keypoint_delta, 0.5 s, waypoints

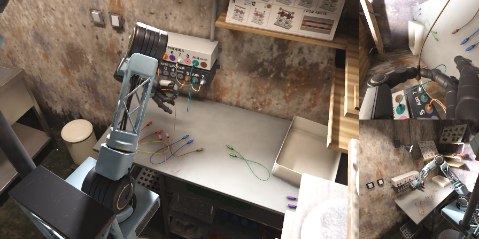R -30 952 1085, 90 40 -18, -37 91 16, 4, tips 0 -16 158, 30 94 177, 0 11 160, -30 94 176. Base. Camera 1239, -1 72 70, 100 2 0

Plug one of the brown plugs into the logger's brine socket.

R459538614498505501501497500t500510495i500501500m500484491r500501499 B501500500
